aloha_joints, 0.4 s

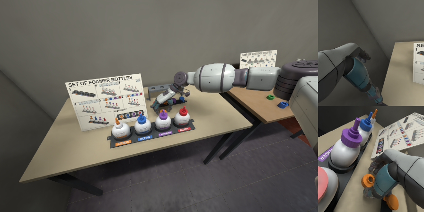R joints 114 51 -106 93 121 -48 -61, 717 -180 35, 0 0 -100, 6 100 0, 59, tips 22 19 153, 33 99 155, 9 99 154. L joints 5 107 42 121 76 -93 81, 604 460 401, -1 0 -100, -73 -68 1, 119, tips 21 14 152, 30 -130 154, 6 -130 154. Torso joints 438. Base. Head -14 44. Camera 215 -21 577, 70 -18 -69, -25 -97 0
[0.081, 1.865, 0.725, 2.113, 1.333, -1.615, 1.419, 1.00, 0.021, 0.014, 0.152, 0.030, -0.130, 0.154, 0.006, -0.130, 0.154, 1.998, 0.884, -1.850, 1.628, 2.108, -0.844, -1.058, 0.50, 0.022, 0.019, 0.153, 0.033, 0.099, 0.155, 0.009, 0.099, 0.154, 0.438, 0.000, 0.000, 0.000, -0.251, 0.761]

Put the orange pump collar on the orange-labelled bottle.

[0.082, 1.865, 0.725, 2.114, 1.333, -1.615, 1.419, 1.00, 0.021, 0.014, 0.152, 0.030, -0.130, 0.154, 0.006, -0.130, 0.154, 1.975, 0.880, -1.847, 1.621, 2.099, -0.831, -1.067, 0.43, 0.021, 0.023, 0.153, 0.034, 0.095, 0.155, 0.009, 0.097, 0.155, 0.438, 0.000, 0.000, 0.000, -0.251, 0.761]
